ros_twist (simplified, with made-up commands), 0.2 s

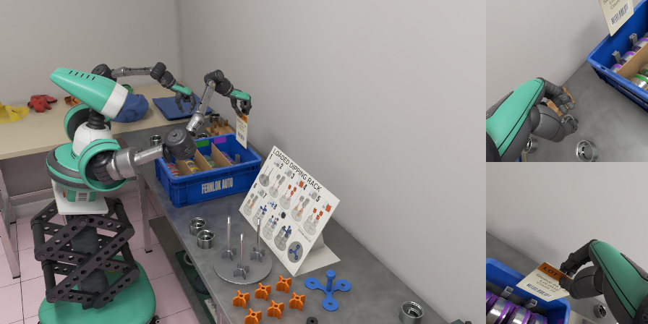R 678 -132 305, 13 -2 -99, 99 -2 13, 0, tips 15 40 124, 24 51 125, 7 52 125, -10 43 56, -22 42 51. L 527 157 240, 5 -1 -100, -97 24 -5, 18, tips 15 -30 124, 24 -63 125, 6 -63 126, -10 -40 66, -22 -39 59. Base. Camera -106 -1726 1059, 39 78 -49, 90 -44 1

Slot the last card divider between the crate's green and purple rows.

right_twist: {linear: {x: 0.026, y: 0.023, z: -0.008}, angular: {x: 0.00, y: 0.00, z: 0.00}}
right_gripper: {position: 0.000}
right_thumb: {thumb_x: 0.000, thumb_y: 0.000, thumb_z: 0.000}
right_index: {index_x: 0.000, index_y: 0.000, index_z: 0.000}
right_middle: {middle_x: 0.000, middle_y: 0.000, middle_z: 0.000}
right_ring: {ring_x: 0.000, ring_y: 0.000, ring_z: 0.000}
right_little: {little_x: 0.000, little_y: 0.000, little_z: 0.000}
left_twist: {linear: {x: -0.062, y: 0.233, z: 0.061}, angular: {x: 0.01, y: 0.12, z: -0.25}}
left_gripper: {position: 0.018}
left_thumb: {thumb_x: 0.000, thumb_y: 0.000, thumb_z: 0.000}
left_index: {index_x: 0.000, index_y: 0.000, index_z: 0.000}
left_middle: {middle_x: 0.000, middle_y: 0.000, middle_z: 0.000}
left_ring: {ring_x: 0.000, ring_y: 0.000, ring_z: 0.000}
left_little: {little_x: 0.000, little_y: 0.000, little_z: 0.000}
cmd_vel: {linear: {x: 0.000, y: 0.000}, angular: {z: 0.00}}
